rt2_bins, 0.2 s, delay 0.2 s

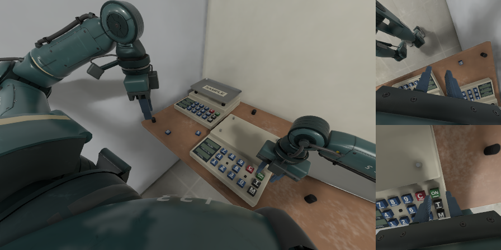R 400 -74 83, 1 0 -100, -19 -98 0, 34. L 285 311 261, -1 -1 -100, 73 68 -2, 32. Base. Camera 98 45 496, 60 39 -70, 55 -84 0

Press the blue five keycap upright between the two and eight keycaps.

0 114 99 150 128 128 128 177 154 119 101 128 129 155 182 128 128 128
